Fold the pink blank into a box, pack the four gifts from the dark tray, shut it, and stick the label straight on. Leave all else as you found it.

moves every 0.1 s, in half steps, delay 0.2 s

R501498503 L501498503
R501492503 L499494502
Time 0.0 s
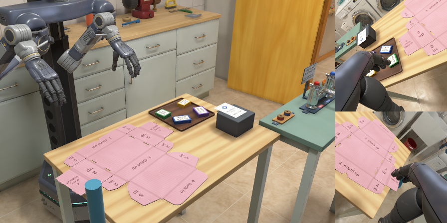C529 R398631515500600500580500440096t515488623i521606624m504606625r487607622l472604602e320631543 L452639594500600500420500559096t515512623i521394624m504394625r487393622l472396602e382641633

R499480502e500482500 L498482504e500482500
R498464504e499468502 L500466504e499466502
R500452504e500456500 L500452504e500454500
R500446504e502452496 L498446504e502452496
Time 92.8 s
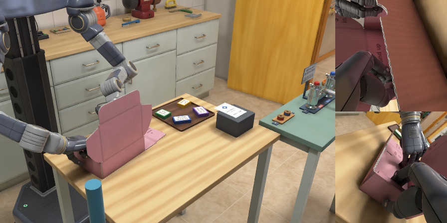C529 R429675479517597516559477578014t515534624i524563625m506563626r490539562l478539559e343638486 L467678509563575479530501595000t514464624i524452625m506454623r490457556l478458551e451650619

Ri499498500 L500512500t500502500i501499500m500499500
Rm500498499 L500504500501500502500t501502500i501497501m500498500
Rr500501506 L502498499t502501499i500495500m500496499
Rm499498499r500501506 L502498499500500500500t502505499i501487501m500489500r500501502l500501501
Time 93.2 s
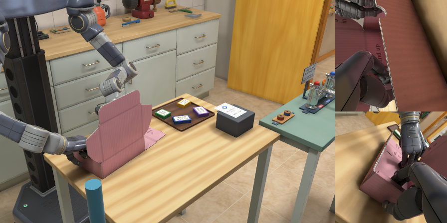C529 R429675479518597516559477577016t515532624i524563626m507563626r490539563l478539560e343639486 L466678509563575480530500595001t512468624i523452625m506453624r490457556l478458551e451650620

Ri500497499r500501507 L500488500t501514500i500483501m500480502r500503503l501503503
Rm499497499r500502507 L498470501t501518500i500477500m500477502r500502506l501502505
L500456503m500482501r500501504l501501503e518482494
L498452504t500507500m500490500l501500502
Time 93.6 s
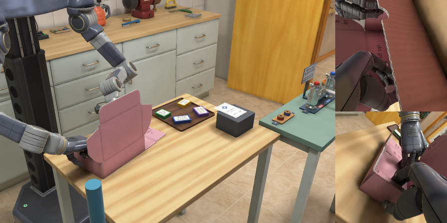C529 R429675479518597516559476577016t515532624i524563626m506563626r490539564l478539560e343639486 L466677509563575479530501595019t514474624i524439626m506441624r490459558l478460552e451650620

L489454506501502502500r500500502l500500502
Rm500496498 L476458508504508505500t500499501i500499500l500500502
Ri499496498r500502507 L461466512509516511500t500497500r500500502
L447480516511522517500t500497500r500500502l501500502
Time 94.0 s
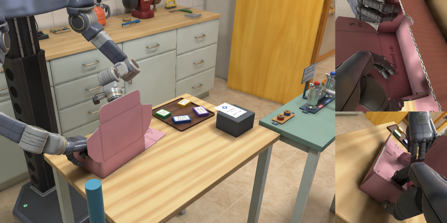C529 R429675479518597516559476577016t515532624i524563626m506563626r490539565l479539560e343638486 L464666510562575479531501595049t515488624i524423626m506423625r490460562l479461556e455646618

Rm500496498 L437488516512526521500r500500502
Rr499503507 L434492516511528521500r500500502l500500502
Ri500495499m500495498 L433494519510526520500t500499500l500500501
L433500521509522518500e506494498
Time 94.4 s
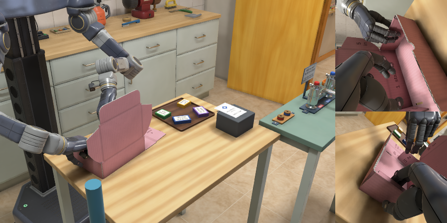C529 R429675479518597516559476577016t515532624i523563625m506563625r491539565l479539560e343639487 L452661514550583476546499589047t515485624i524423626m506423625r490460565l479461559e458643618

L440508526508516514500
L449516532
Ri499494499 L464528528
Rm499494498 L482542516
